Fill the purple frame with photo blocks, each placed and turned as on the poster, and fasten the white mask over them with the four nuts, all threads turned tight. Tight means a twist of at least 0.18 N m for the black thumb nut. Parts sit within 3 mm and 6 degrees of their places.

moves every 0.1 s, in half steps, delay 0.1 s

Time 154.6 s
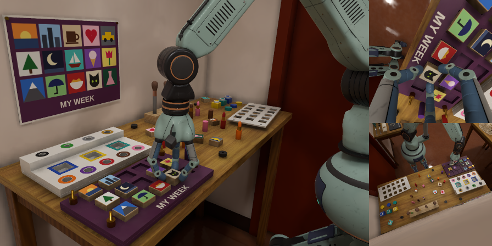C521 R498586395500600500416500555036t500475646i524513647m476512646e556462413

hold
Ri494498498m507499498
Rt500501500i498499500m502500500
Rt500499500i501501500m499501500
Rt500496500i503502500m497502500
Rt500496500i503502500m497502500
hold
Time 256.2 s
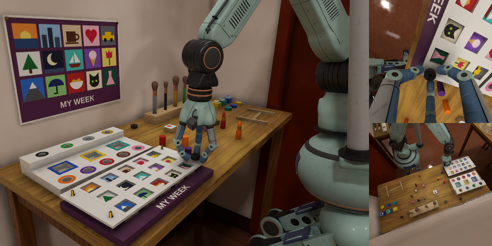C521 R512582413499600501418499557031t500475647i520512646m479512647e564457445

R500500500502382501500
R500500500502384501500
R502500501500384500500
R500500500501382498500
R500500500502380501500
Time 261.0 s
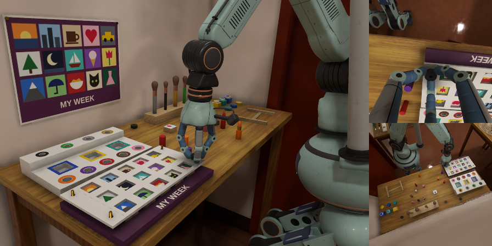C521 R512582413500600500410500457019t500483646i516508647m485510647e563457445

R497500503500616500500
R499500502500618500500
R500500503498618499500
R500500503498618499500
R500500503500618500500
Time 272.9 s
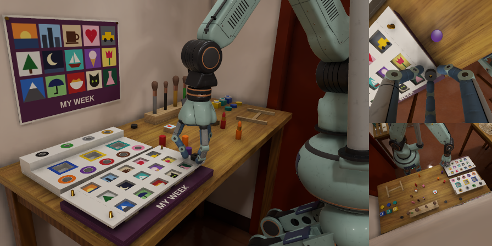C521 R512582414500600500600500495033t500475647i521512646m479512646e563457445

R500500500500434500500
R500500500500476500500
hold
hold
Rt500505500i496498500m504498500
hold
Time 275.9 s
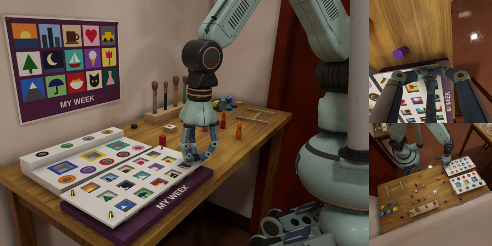C521 R512582414500600499521499402018t500484646i516507646m485510646e563457445

R497498500499566502500
R497498500499566502500
R497498500500564500500
R497498500500564500500m523482482
R499498502500566500500
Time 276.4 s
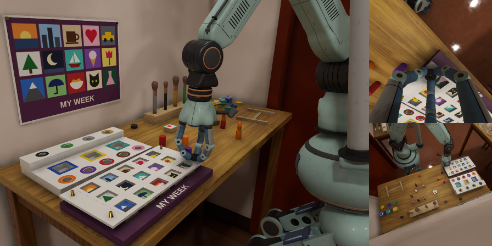C521 R512582414500600500460500408018t500484646i515508646m485510646e563457445

R500498500498566499500
R500498500498564499500
R500498500500566500500
R500498500500566500500
R500498500499566502500
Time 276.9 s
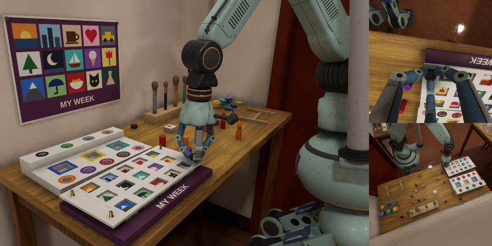C521 R512582414500600500414500449018t500484646i515508645m484510646e563457445

R500498500499566502500i475489484m525482482
R502498501500566500500
R502498501498562499500
R500498500498548499500
R500498500500532500500i473490483m522479482
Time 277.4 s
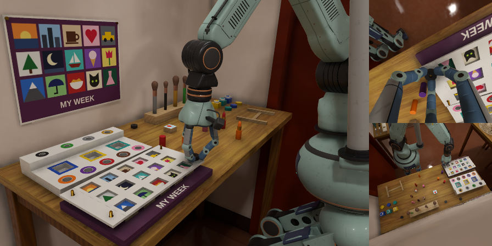C521 R512582414500600500400500506018t500484646i516508646m486512646e563457445

R500498500500524500500
R500500500500496500500i472491483m520478483
hold
hold
hold
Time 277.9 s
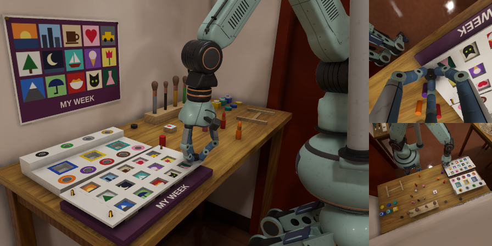C521 R512583414500600500401500512018t500484646i515509646m486511646e563457445

hold
R500500500500510500500
R500500500500520500500m520478483
R500500500500524500500
R500500500500524500500
R500500500500522500500
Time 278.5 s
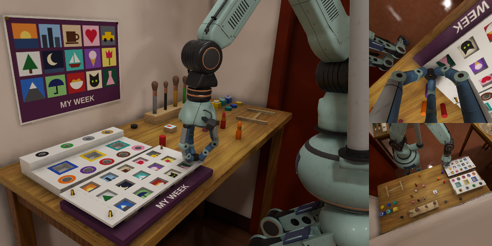C521 R512583414500600500403500526018t500483646i515508646m486511646e563457445

R500500500500522500500m519477483
R500500500500518500500
R500500500500500500500
hold
Rm518476483
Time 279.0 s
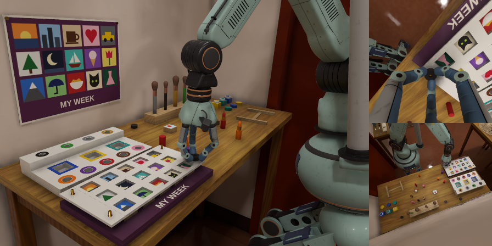C521 R512583414500600500406500534018t500483646i515509646m486511646e563457445

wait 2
Rt501519490i476489485m519478484
Rt500510496i487495494m509488494
Rt500499500i500501500m500501500
Rt500498500i502502500m498501500
Rt500496500i503503500m496502500
Rt500492500i506504500m492503500
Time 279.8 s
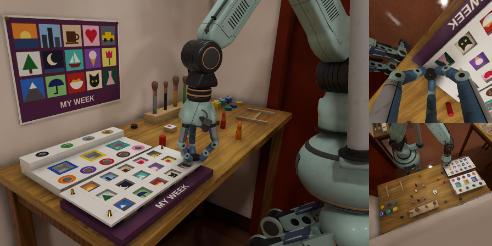C521 R512582414500600500406500535023t500481647i517510646m485512646e563457445

Rt500491499i507504500m491502500
Rt500495500i505503501m494501501
hold
hold
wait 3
R500488500
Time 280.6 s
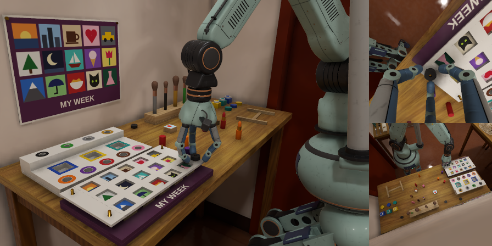C521 R512583414500600500406500535038t500473647i524514647m476514647e563457445

R500468500
R510452519500496500500
R524446549500490500500
R537456580500482500500
R548474602501474498500
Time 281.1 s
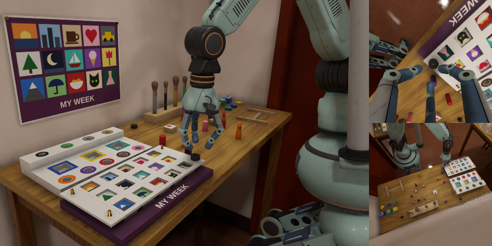C521 R514573419500600500405500532038t500473647i524514647m476514647e570452449

R553490612501470498500
R552498616503466500500
R549500619503464500500
R544502619503464500500
R538502623503462500500
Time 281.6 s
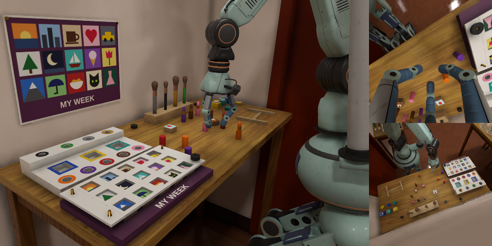C521 R527570449500600500400500503038t500473647i524514647m476514647e586444462

R534500625503460500500
R529500625504460498500
R523500629504458498500
R518502629503458500500
R514502631503458500500
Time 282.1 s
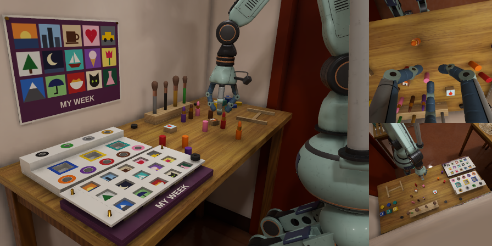C521 R535570483499600500406499466038t500473647i524514647m476514647e592443469

R506500630504458498500
R498500631504456498500
R492502631504458498500
R488502630503458500500
R484502629503460500500
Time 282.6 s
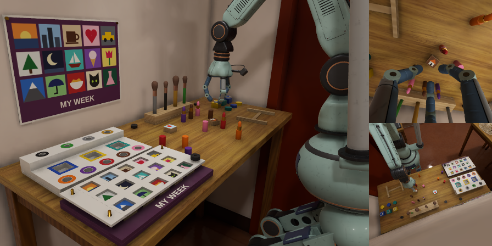C521 R536570518500600500427499432038t500473647i524514647m476514647e586447480

R478502627503460500500
R471502626501462498500
R465502624503464500500
R462506621503464500500
R460510620503466500500
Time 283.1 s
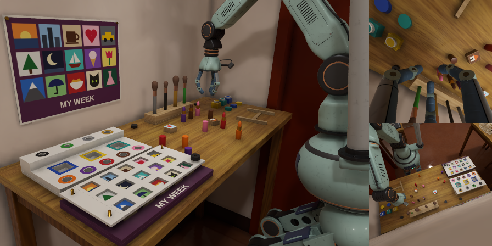C521 R528570552500600499457499410038t500473647i524514647m476514647e576460498

R461528613503470500500
R466550594502474501500
R476562566502480501500
R488562534502490501500
R494544511
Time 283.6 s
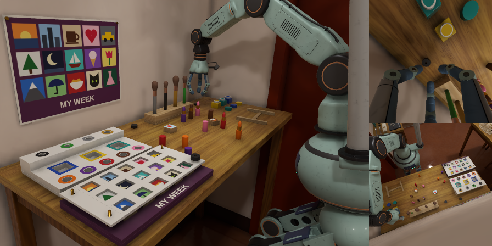C521 R519579579500600499482499402038t500473647i524514647m476514647e568482516

R499518502
R500504500
hold
hold
R499506502
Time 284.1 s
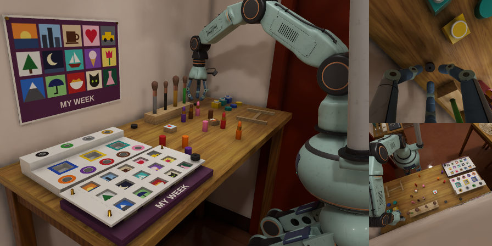C521 R518585580500600500484500401038t500473647i524514647m476514647e567486518

R500516503
R502526504
R502528501
R500526500
R500520500
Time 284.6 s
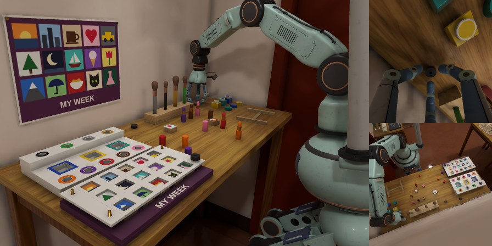C521 R518590580500600500484500401038t500473647i524514647m476514647e566489519

R500512500
hold
R500502500
hold
Rt500501500i498499500m502499500
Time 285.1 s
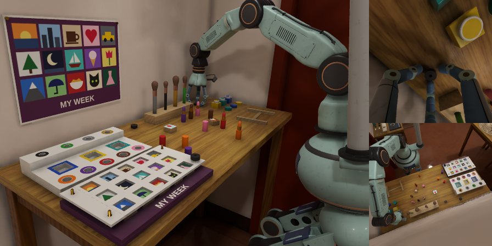C521 R518592580500600500484500401038t500473647i524514647m476514647e565490519

Rt500505500i495497500m505497500
hold
Rt500505500i495497500m505497500
Rt500505500i495497500m505497500
Rt500505500i495497500m505497500
Rt500505500i495497500m505497500
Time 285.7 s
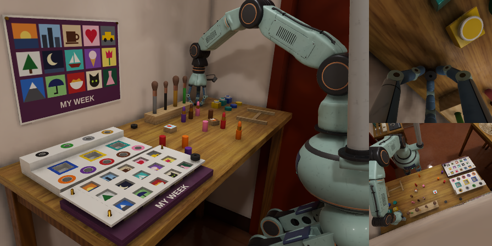C521 R518592581500600500484500401025t500479647i518510647m482510647e565490519

Rt500501500i498498499m503499499
Rt500504497i494496496m507496496
Rt500507496i489494494m511494494
R500500500t500508496
R500492500m509494495
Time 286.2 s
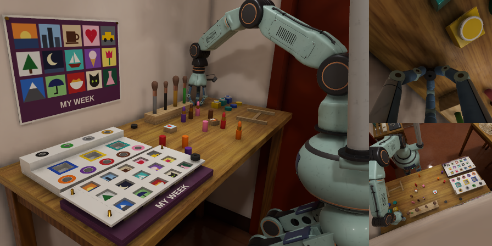C521 R518592581500600500484500401020t500481646i516509647m485509647e565490519

R500480500
R501460496i491495495
R503434487500498500500
R508424462500490500500
R515426432500480500500
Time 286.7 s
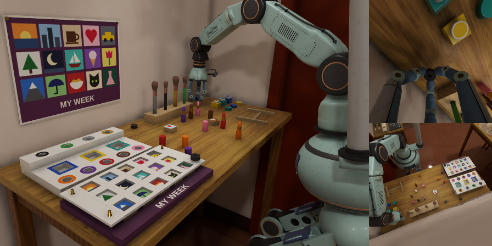C521 R518583579499600500484500401020t500481646i515509646m485509647e567484517

R520444404500470500500
R524470390498466499500
R522490383500464497500
R520498382498462499500
R516500381498460499500
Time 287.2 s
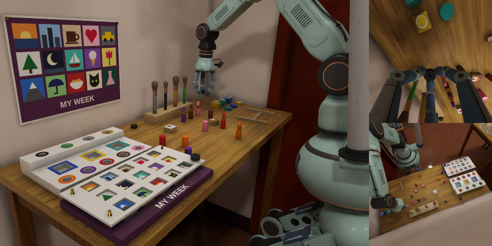C521 R524571554499600501512501401020t500481646i515509646m485509647e574462499

R511500377498458499500
R506500377498458499500
R499500379498456499500
R490500380498456499500
R484500378497456500500
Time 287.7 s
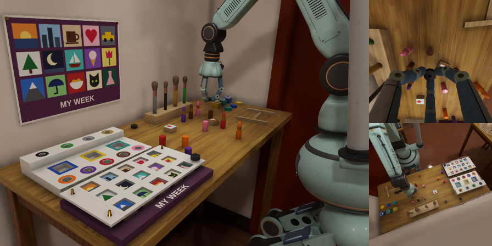C521 R528571520500600501550501413020t500481646i515509646m485509646e581451483

R479500381497456500500
R473500382498454499500
R465500383498454499500i492494496m508494495
R459500383499456502500
R454500386499458502500
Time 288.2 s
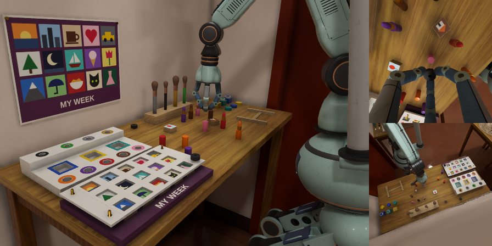C521 R522571487500600501582500442020t500481646i515509646m485509646e582447472

R447500388497458500500
R442500392497458500500
R438502394497460500500
R432502397497462500500
R428502399498464499500
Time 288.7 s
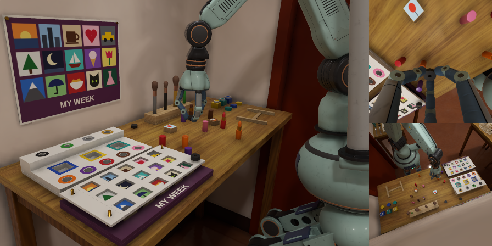C521 R509571457500600500598500479020t500481646i515508646m485508646e573451463

R430504406500466500500
R435510412499470502500
R449518429499478502500
R466526453499486502500
R481522476
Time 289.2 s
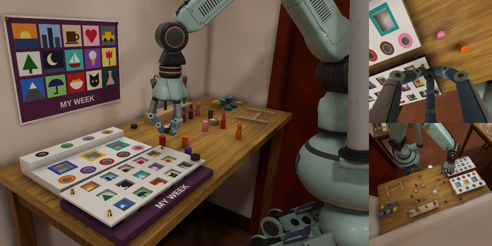C521 R492573432501600500600499509020t500481646i516508646m485508646e559460453

hold
hold
hold
Rm507493496
R499502502
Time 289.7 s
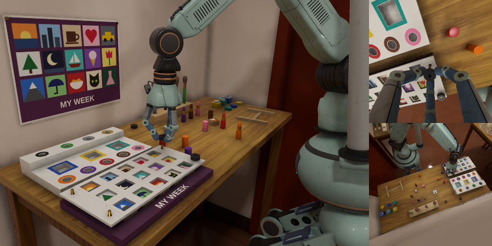C521 R490576429500600500599500512020t500481646i516508646m485508646e556463451

R497504503
R497506503
R497508503
R497510503
R499512502
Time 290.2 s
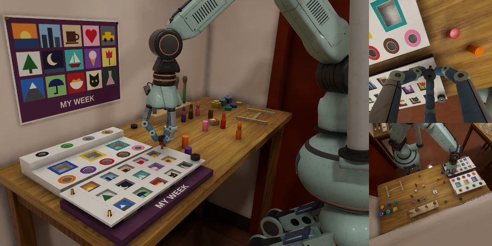C521 R489577429500600500599500511020t500481646i515508646m484508646e556463451

R500512500
R500512500
R500512500
R500510500
R500512500
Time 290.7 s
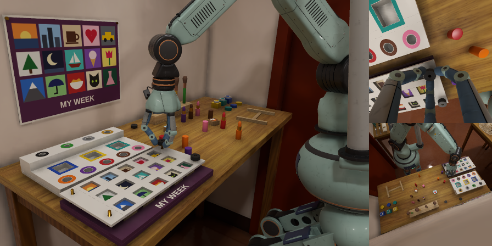C521 R489581430500600500599500512020t500481646i515508646m484508646e554465451

R500510500
Rt500509496m509494496
hold
hold
R500504500498550499500t500510496i491493496m510493495
R500504500498600499500i491492495m511493494
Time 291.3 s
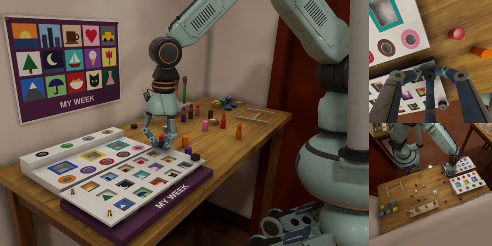C521 R489582430500600500599500511020t500482646i515509646m484508646e553465451

R499504502500616500500i490492495m511492494
R499504502500618500500
R499504502498620499500
R499504502498618499500
R500504503498620499500
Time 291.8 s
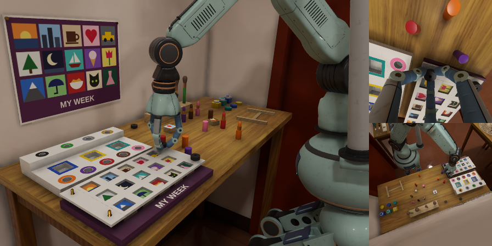C521 R489582429499600500561500421019t500482646i515509646m485509646e553465451

R500504503500620500500
R500504503500620500500
R502504501498620499500t500509496i489492494m510489494
R500504503498620499500
R500504503498620499500
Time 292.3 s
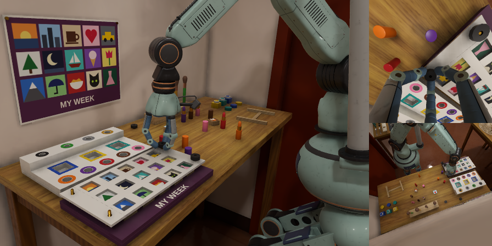C521 R489582429499600500455500411019t500483646i516509646m485510646e553465450

R502504501498620499500
R502504501498620499500
R502504501500618500500
R502504501500620500500i488493494m509490495
R502504501498618499500
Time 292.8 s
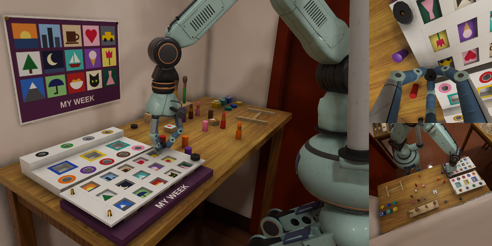C521 R489582429500600501400500503019t500482646i516508646m485509646e553466450

R502504501498620499500
R502504501498620499500
R502504501500620500500
R502504501500620500500
R502502501498620499500
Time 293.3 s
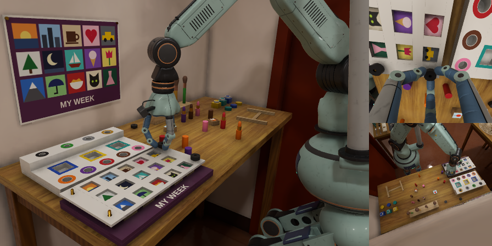C521 R489582430500600500458500591019t500482646i516508646m485509646e553466450

R502502501497620500500
R500504500500618500500
R500504500500618500500
R500502500500612500500
R500502500500570500500
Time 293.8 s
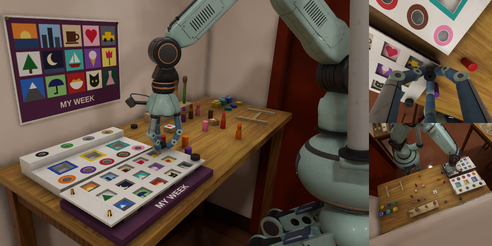C521 R489582430500600500564500577019t500482646i515508646m485508646e553466451

R500504500500526500500
hold
hold
R500500500
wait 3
Rt500509496i491494496m508492495
R500502500500490500500t500504498i496498498m504497498
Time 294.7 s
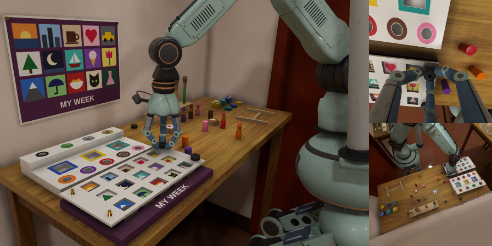C521 R489582430500600500585500553019t500481646i515509646m484508646e553465451

R500502500500448500500t500499500i501500500m499500500
R500502500500406500500t500497500i502501500m498502500
R500502500501386498500t500495500i504502500m496503500
R500502500503382500500
R500500500502382501500
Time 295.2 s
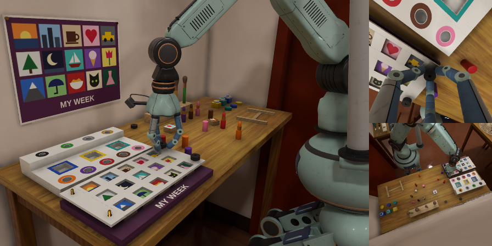C521 R489582430501600500540500592025t500478646i517510647m482509647e553466451

R500498500500382500500t500499500i502501500m498501500
R500500500500382500500i502501500m499501500
R500500500500382500500
R500500500500382500500
R500500500502384501500
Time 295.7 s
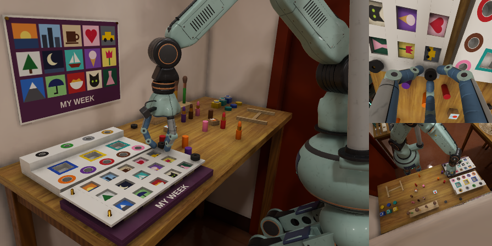C521 R489582430500600500434500575031t500476646i520512647m479511647e553466451

R500500500502384501500
R500500500501382498500
R500500500501382498500
R500500500502382501500
R500500500502382501500
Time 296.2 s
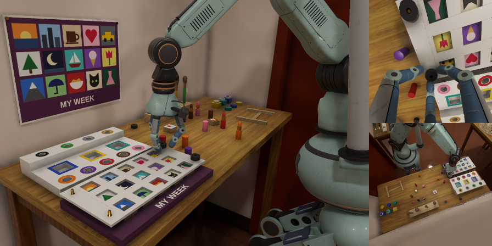C521 R489582430500600500404500473032t500476646i521512647m479512647e553466450

R500500500500382500500
R500500500500384500500
R500500500502382501500
R500500500503382500500
R498500499503382500500
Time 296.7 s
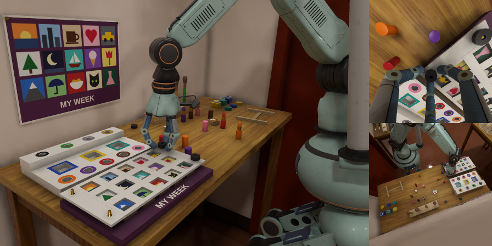C521 R489582430499600500482500402032t500476646i521512647m479512647e554465451

R500500500500380500500
R500500500500382500500
R500500500502382501500
R500500500502382501500
R500500500502382501500
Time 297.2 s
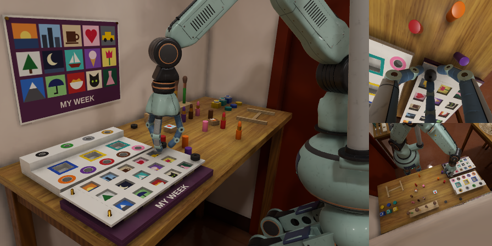C521 R489582430500600500581500441032t500476646i521512647m479512647e553465451

R500500500500390500500
R500500500500434500500
R500500500500478500500
hold
hold
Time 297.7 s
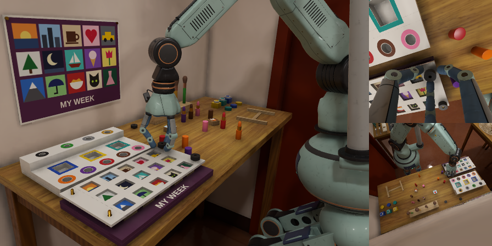C521 R489582430500600499599500512032t500476646i521512647m479512647e553465451

R499500502t500504500i496497500m505498500
hold
Rt500504500m505498500
R500500500500508500500t500504500i496498500m505497500
R500500500500550500500t500504500i496498500m500500499
R499500502500594500500t500504500i495498500m500500499
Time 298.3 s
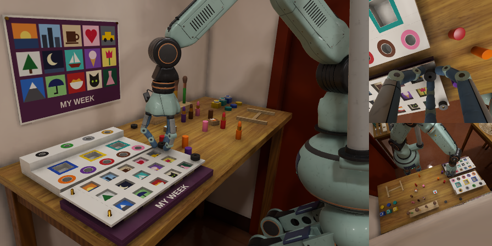C521 R489582430500600499600500509023t500480646i517509647m483510647e553466451

R499500502500614500500t500501499i497499498m504496498
R500500500500618500500t500504498i493496496m510492496
R500500500498618499500t500507496i488494493m515488493
R499500502497618500500t500508496i487493493
R499500502500618500500t500508496i487494493
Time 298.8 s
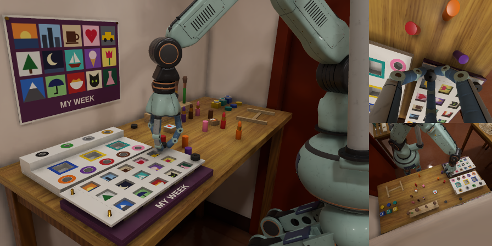C521 R489582430500600500560500420020t500482646i516508646m484511647e553465451

R499500502500618500500m512489493
R497500503498616499500
R497498503498616499500m512488493
R497500503500618500500m511488493
R497500503500620500500
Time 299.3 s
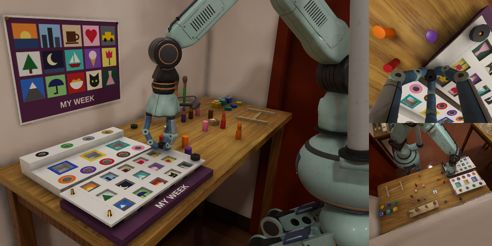C521 R489582429500600500455500411019t500483646i516508646m485511647e553466450

R499498504500618500500i486495493
R499500504498618499500
R499500504497618500500
R500498503499618502500
R502500504500618500500i486497494m510489494
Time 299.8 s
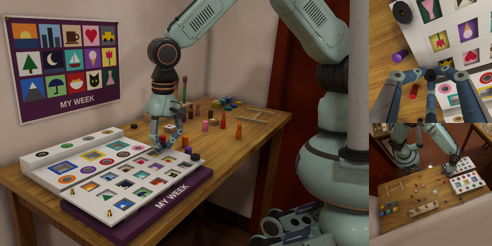C521 R488583429500600500400500502019t500482646i516508646m486510646e553466450

R502500504498620499500
R500498503498618499500
R500500503500618500500
R500500503500618500500
R502500501498618499500
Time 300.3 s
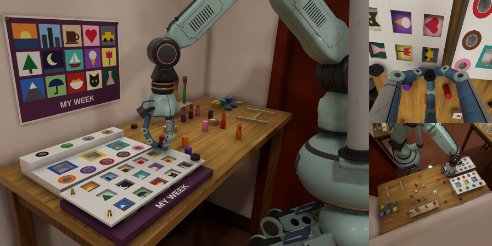C521 R488583430501600500459500591019t500481646i515508646m485509647e553466450

R502500501497620500500
R502500501499618502500
R502500501500618500500t500510496i489495495m511490493
R500500500500610500500
R500500500500570500500
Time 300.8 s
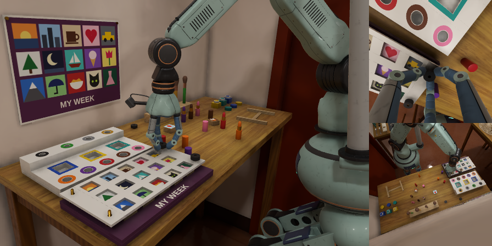C521 R489583430500600499564500577019t500481646i514509646m484509647e553466451

hold
Rt500508497i492496496m510491494
R500500500500500500500t500507498i494497497m508492496
Rt500505498i496497498m506494497
R498498499500498500500t500502499i498499499m502498499
R498498499500490500500t500499500i501501500m499501500
